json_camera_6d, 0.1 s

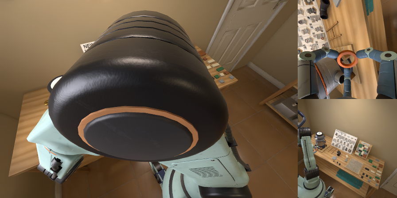R -218 122 548, 4 -18 98, -45 88 18, 47, tips 0 -31 132, 27 16 132, -27 16 133. Base. Camera 637, 0 -55 -83
{"arm": {"position": [-0.218, 0.122, 0.548], "rotation": [0.893, 0.446, 0.049, -0.448, 0.876, 0.180], "gripper": 0.047, "thumb": [0.000, -0.031, 0.132], "index": [0.027, 0.016, 0.132], "middle": [-0.027, 0.016, 0.133]}, "base": [0.000, 0.000, 0.000]}

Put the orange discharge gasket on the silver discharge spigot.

{"arm": {"position": [-0.226, 0.120, 0.549], "rotation": [0.969, 0.242, 0.060, -0.249, 0.944, 0.218], "gripper": 0.046, "thumb": [0.000, -0.031, 0.132], "index": [0.027, 0.015, 0.132], "middle": [-0.027, 0.015, 0.132]}, "base": [0.000, 0.000, 0.000]}
